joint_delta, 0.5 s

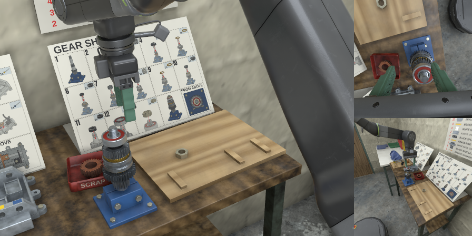R joints -10 49 55 0 76 -69, 692 47 229, 0 0 -100, -98 19 0, 62. Torso joints 512. Camera 4 316 614, 76 -42 -50, -52 -85 -6

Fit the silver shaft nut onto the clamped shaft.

R578584464499450422500
